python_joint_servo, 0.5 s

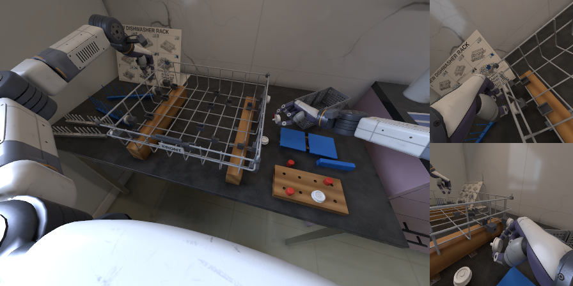R joints 94 44 -119 83 14 20 113, 646 -107 85, -2 70 -72, 85 39 36, 17, tips 15 24 124, 15 67 125, 7 45 63, -10 42 56, -22 42 51. L joints 92 60 -82 64 83 -62 5, 680 492 168, 0 0 -100, -100 -1 0, 5, tips 15 -32 124, 16 -61 126, 6 -44 74, -10 -40 66, -22 -39 60. Torso joints 564. Base. Camera 122 21 509, 59 17 -79, 28 -96 0
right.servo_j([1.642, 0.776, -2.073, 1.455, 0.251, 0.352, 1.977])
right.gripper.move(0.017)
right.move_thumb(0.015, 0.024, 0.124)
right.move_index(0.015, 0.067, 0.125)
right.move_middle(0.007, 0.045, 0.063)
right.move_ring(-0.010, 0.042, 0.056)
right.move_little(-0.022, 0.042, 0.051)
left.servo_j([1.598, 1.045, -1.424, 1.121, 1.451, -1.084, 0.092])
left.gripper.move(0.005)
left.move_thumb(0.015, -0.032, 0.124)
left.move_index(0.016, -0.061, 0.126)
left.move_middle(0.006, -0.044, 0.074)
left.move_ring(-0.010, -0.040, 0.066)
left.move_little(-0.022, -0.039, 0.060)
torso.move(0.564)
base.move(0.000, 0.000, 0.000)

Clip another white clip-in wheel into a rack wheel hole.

right.servo_j([1.758, 0.694, -2.232, 1.452, 0.399, 0.191, 2.275])
right.gripper.move(0.002)
right.move_thumb(0.016, 0.038, 0.120)
right.move_index(0.017, 0.053, 0.121)
right.move_little(-0.021, 0.041, 0.052)
left.servo_j([1.598, 1.044, -1.424, 1.120, 1.451, -1.084, 0.091])
left.move_middle(0.006, -0.044, 0.073)
left.move_little(-0.021, -0.039, 0.060)
